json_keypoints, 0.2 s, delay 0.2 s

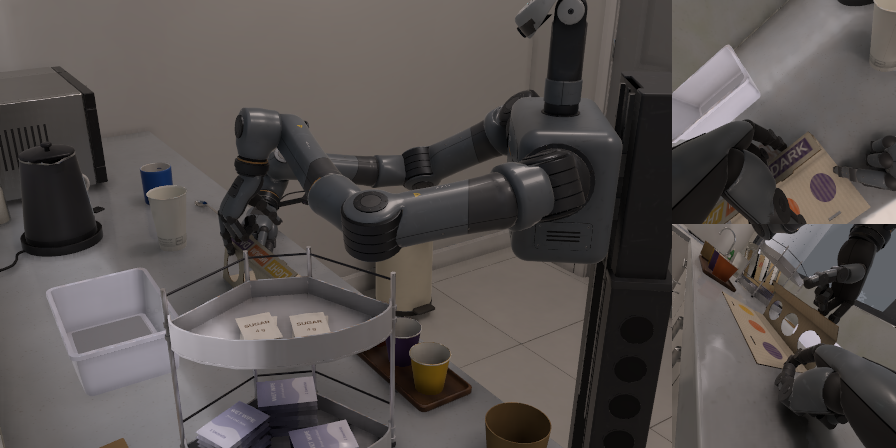R 646 -40 -15, 3 38 -92, 5 92 38, 0, tips 36 77 94, 30 110 120, 6 40 64, -13 38 59. L 620 78 109, -33 -26 -91, -70 -58 42, 64, tips 17 7 123, 29 -101 125, 6 -44 75, -13 -40 67. Base. Camera 239 1341 688, 16 -91 -39, -99 -16 -2
{"right": {"points": [642.8, -85.9, 96.2, 645.7, -49.1, -18.5, 646.7, -30.7, -10.8], "thumb": [35.8, 77.5, 94.4], "index": [29.5, 110.0, 120.5], "middle": [5.6, 40.4, 64.5], "ring": [-13.0, 37.8, 59.2]}, "left": {"points": [659.2, 109.3, 218.5, 590.9, 53.9, 126.8, 649.4, 102.3, 92.0], "thumb": [17.2, 7.4, 123.3], "index": [28.6, -101.4, 124.6], "middle": [5.6, -43.8, 75.1], "ring": [-13.1, -40.4, 66.9]}, "base": [0.0, 0.0, 0.000]}

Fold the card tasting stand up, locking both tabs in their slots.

{"right": {"points": [643.8, -83.4, 86.6, 646.2, -51.1, -29.4, 647.3, -32.4, -22.5], "thumb": [35.8, 77.6, 94.5], "index": [27.5, 93.0, 125.6], "middle": [5.6, 40.6, 64.2], "ring": [-13.4, 38.0, 59.8]}, "left": {"points": [660.7, 107.5, 212.5, 594.4, 54.0, 119.6, 648.2, 98.4, 87.4], "thumb": [17.2, 0.8, 123.3], "index": [28.9, -100.1, 125.4], "middle": [5.6, -43.8, 75.3], "ring": [-13.1, -40.2, 67.3]}}
